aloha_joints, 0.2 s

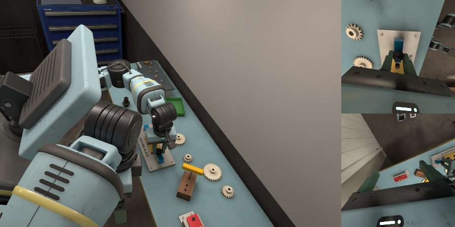R joints 4 138 69 106 -42 101 -121, 378 -210 309, 0 0 -100, 0 100 0, 110. L joints 131 23 -92 92 -82 92 -20, 531 84 56, 0 1 -100, -100 -3 0, 27. Torso joints 333. Base. Camera 390 -459 777, 22 71 -67, 98 -19 11
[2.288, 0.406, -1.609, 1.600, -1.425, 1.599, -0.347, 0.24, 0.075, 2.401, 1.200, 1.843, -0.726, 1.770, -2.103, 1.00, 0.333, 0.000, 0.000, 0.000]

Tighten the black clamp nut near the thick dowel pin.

[2.277, 0.403, -1.593, 1.595, -1.429, 1.602, -0.617, 0.19, 0.075, 2.399, 1.200, 1.845, -0.727, 1.769, -2.104, 1.00, 0.333, 0.000, 0.000, 0.000]
